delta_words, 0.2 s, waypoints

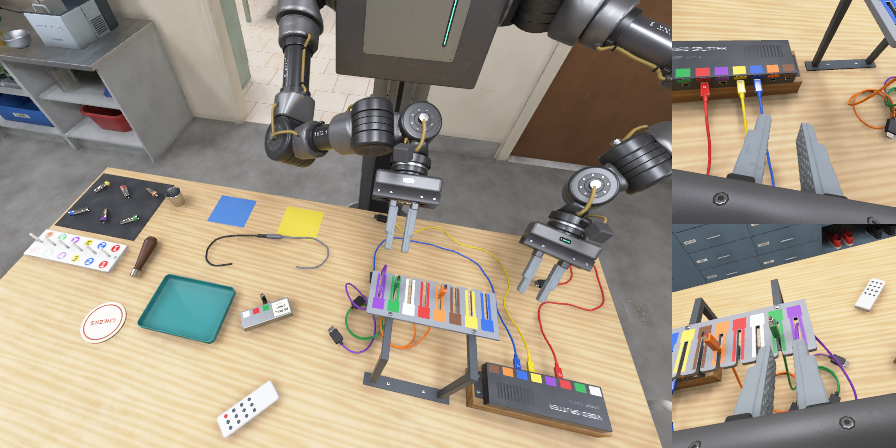R 106 445 290, -18 52 -84, -98 0 21, 17. L 371 542 248, -41 64 -65, -85 0 53, 24. Base. Camera 693, 0 80 60, 100 0 0

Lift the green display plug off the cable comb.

R right 1 down 10 near 14 tipaway 0 L right 0
